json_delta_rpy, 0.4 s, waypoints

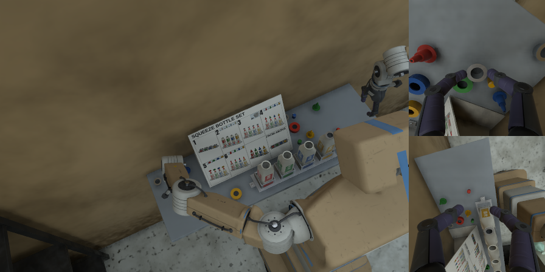R 334 -296 1060, 0 0 -100, -97 26 0, 45, tips 0 -31 146, 0 30 147. L 417 494 832, 0 0 -100, 87 50 0, 34, tips 0 26 146, 0 -25 146. Base. Camera -113 416 2286, 45 -7 -89, -40 -91 -13

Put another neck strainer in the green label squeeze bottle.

{"right": {"position": {"x": -0.1, "y": -0.2, "z": 0.0}, "thumb": {"thumb_x": 0.0, "thumb_y": -0.1, "thumb_z": 0.0}, "index": {"index_x": 0.0, "index_y": 0.1, "index_z": -0.1}}, "left": {"position": {"x": -14.8, "y": -81.6, "z": 50.5}, "rotation": {"roll": -0.1, "pitch": 0.2, "yaw": -0.1}, "grip": 0.15, "thumb": {"thumb_x": 0.0, "thumb_y": -1.5, "thumb_z": -0.3}, "index": {"index_x": 0.0, "index_y": 2.4, "index_z": -0.6}}}
